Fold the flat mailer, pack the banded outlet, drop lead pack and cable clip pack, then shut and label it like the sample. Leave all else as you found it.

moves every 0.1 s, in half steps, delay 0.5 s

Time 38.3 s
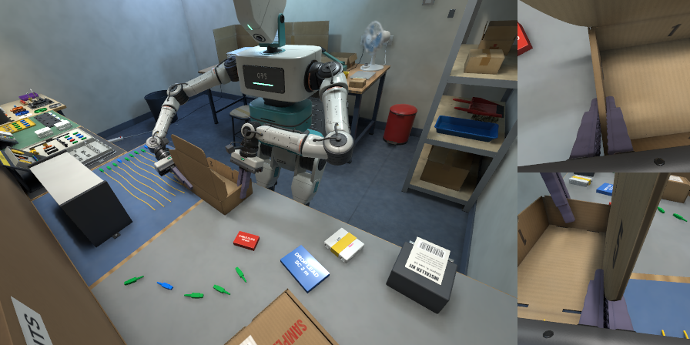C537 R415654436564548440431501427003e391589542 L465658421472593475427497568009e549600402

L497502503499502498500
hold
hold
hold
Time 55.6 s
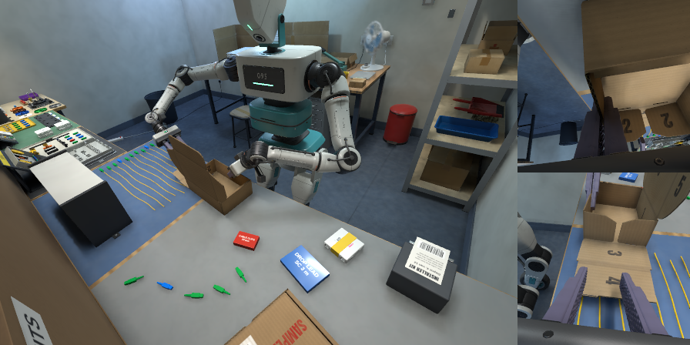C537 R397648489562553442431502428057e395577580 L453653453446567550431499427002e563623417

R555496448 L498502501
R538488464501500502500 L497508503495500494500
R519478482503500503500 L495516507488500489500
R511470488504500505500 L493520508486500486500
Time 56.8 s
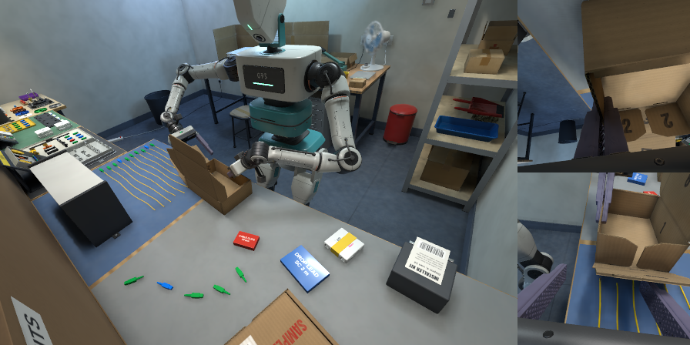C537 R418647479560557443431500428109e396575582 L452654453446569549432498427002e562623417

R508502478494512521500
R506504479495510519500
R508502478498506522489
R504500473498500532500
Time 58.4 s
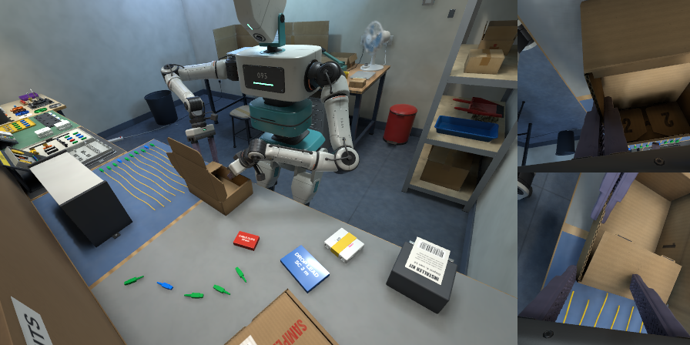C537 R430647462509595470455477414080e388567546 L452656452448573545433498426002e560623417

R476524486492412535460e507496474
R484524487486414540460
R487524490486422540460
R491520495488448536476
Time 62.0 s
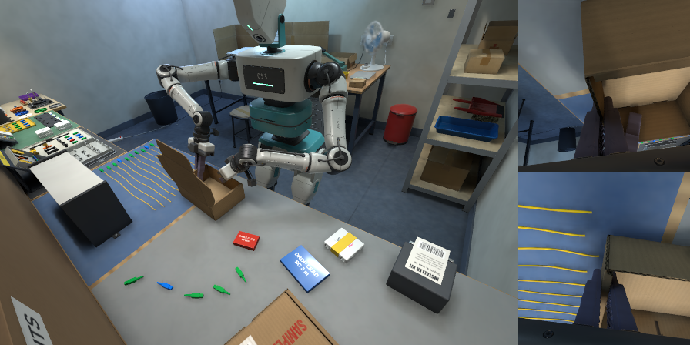C537 R415657452474593473572500431009e391564526 L444654444449572547431498428002e553621415

hold
hold
L501504502497500497519
hold
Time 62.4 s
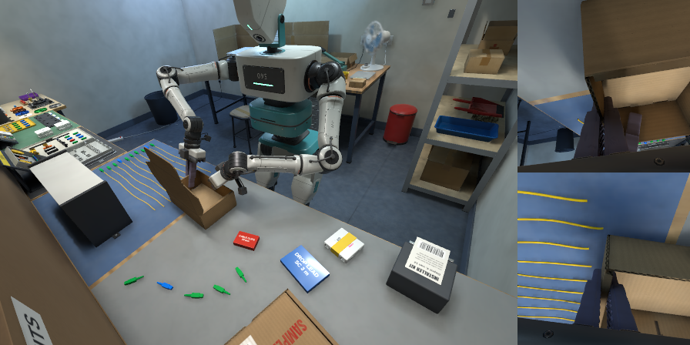C537 R407658444474593473573500431009e392565523 L436655437449572547431498428002e545619415

hold
hold
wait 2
L509486492
L527462476
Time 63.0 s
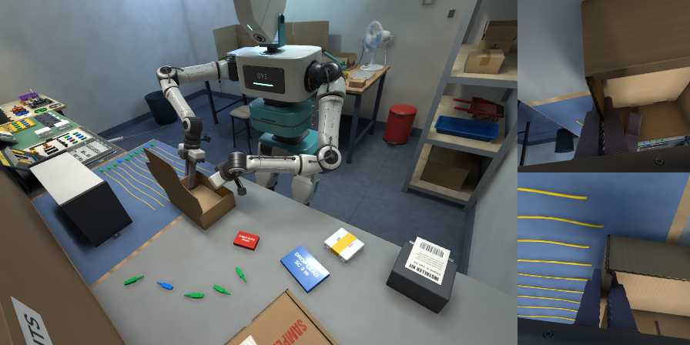C537 R407659444474593472572500431009e392565523 L436656436449572547431498428002e544619415

L533450468
L530456471
L518460478498502501500
L503452482495506504500
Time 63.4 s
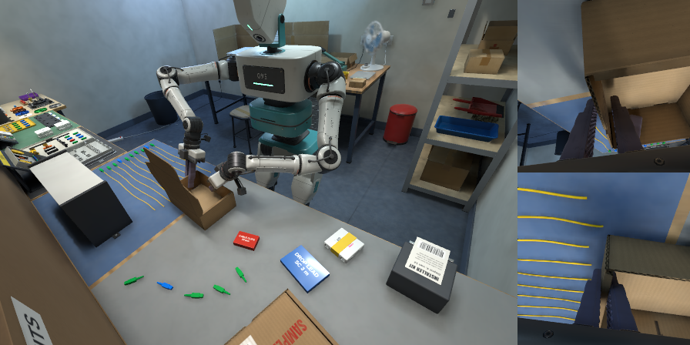C537 R407658444474593473573500431009e392565522 L436656437449573546431498428021e544619415

L483454488486522511478
L458464495469544525500
L441480497458558537500
L434492492455564539500
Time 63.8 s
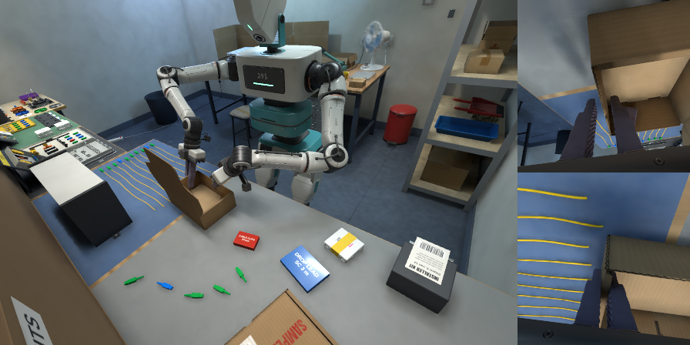C537 R407658444474593473573500431009e392565522 L442647431449573546431498427021e549615411

L433500487455564539500
L432502486453564541500
L433504487453562540500
L434502492453562540500
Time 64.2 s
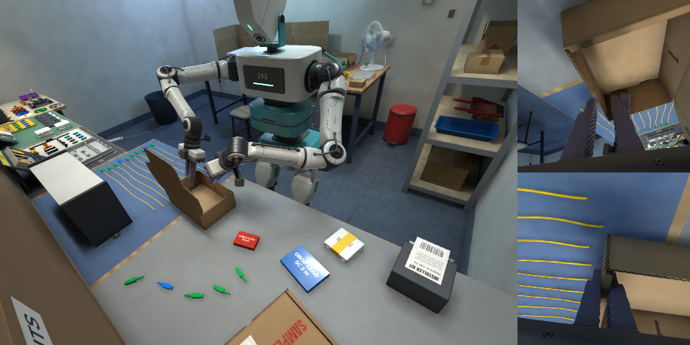C537 R407658444474593473572500431009e392565522 L439638428450573546421482442018e544610409

L434504504458558537500
L438506522464550532500
L444508535474534521500
L449508541486516511500e460486527
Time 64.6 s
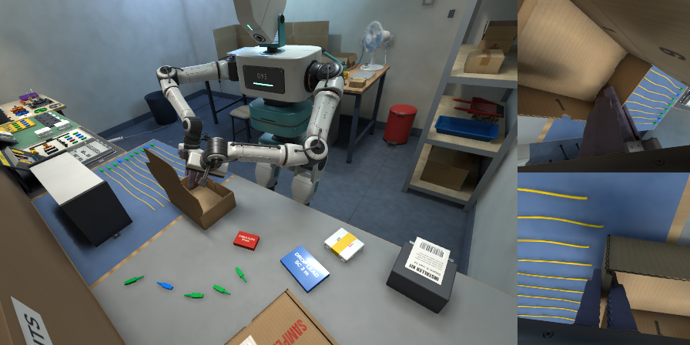C537 R407658444474593473572500431009e392565522 L424638426450574545416446495000e529605411

L456512538
L465520530
L477524519500498500500
L492526506
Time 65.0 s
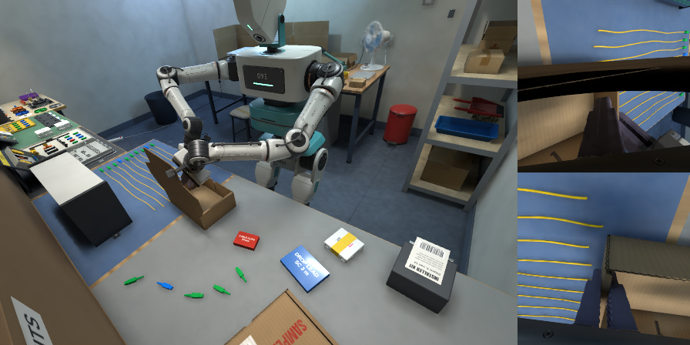C537 R407658444474593473572500431009e392565522 L410639427449574544442433546000e516600416

L502526499
L506534495
L507540492
hold
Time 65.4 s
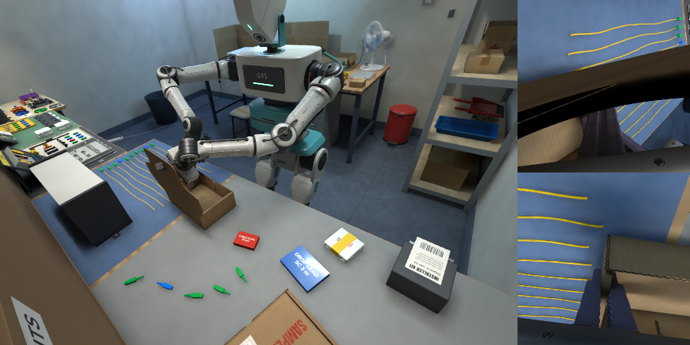C537 R407658444474593473572500431009e392565522 L400641435449574544449433554000e508598422

L508538491
hold
hold
R500504497500498500504
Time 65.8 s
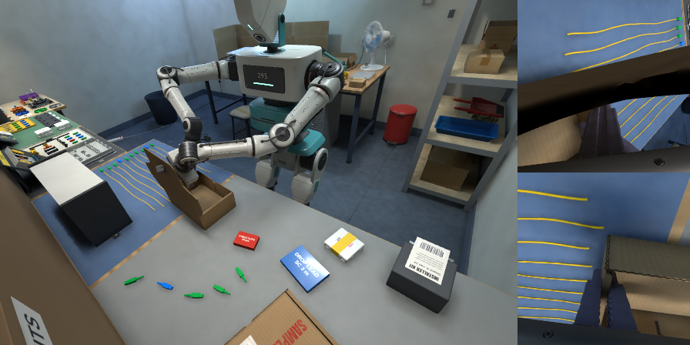C537 R407659444474593473572500431009e392565523 L399644437448573544450432553000e507599424

R500514497
R500520497
R500524497
R500526497
R502522499500500497504
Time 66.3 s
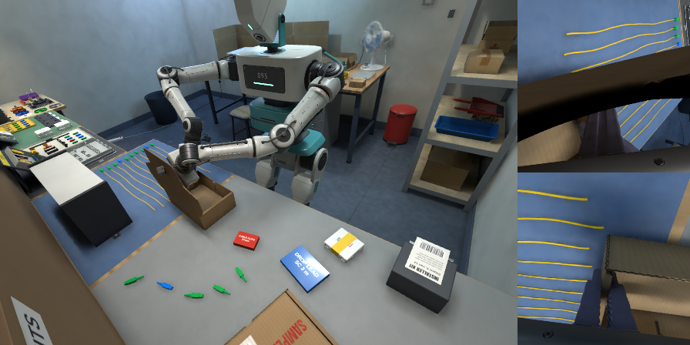C537 R407659444474593473572500431009e392565522 L399644437447572545451431553000e507600424

R502514499
R500508497500500497511
R500502497
R497492500
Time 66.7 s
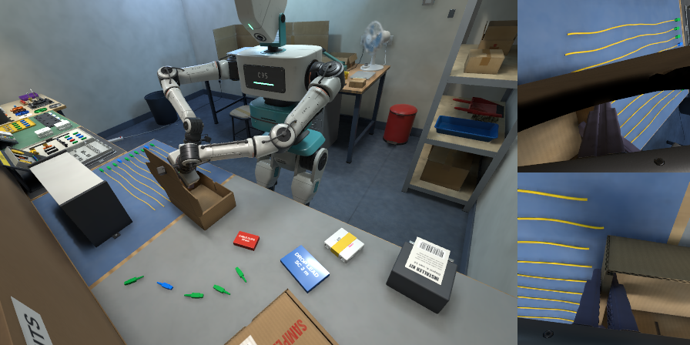C537 R407659444473593473572501431010e392566522 L399645436447572545451431553000e507600424

hold
R497498500
hold
R497500500
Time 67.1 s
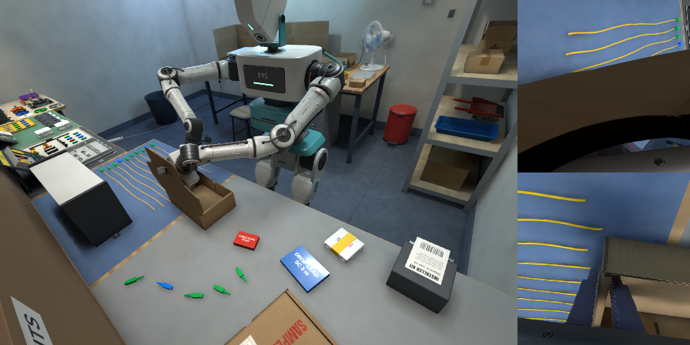C537 R408660444474593473572500431021e392566522 L399645436447572545451431553000e507600424

hold
hold
R499502498
hold
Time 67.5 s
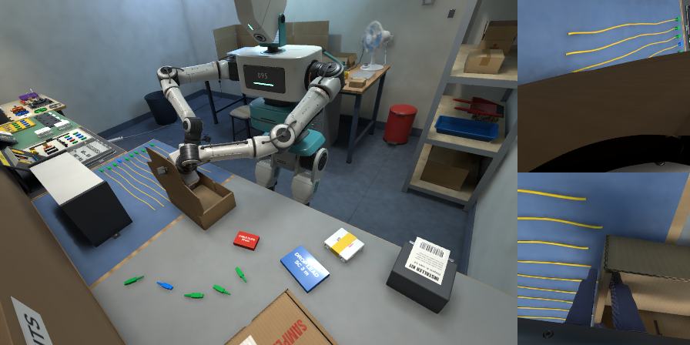C537 R408659444474593473572500431021e392565522 L399645436447572545451431553000e507600424

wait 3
R496506498
hold
hold
R499502498
hold
L503520495
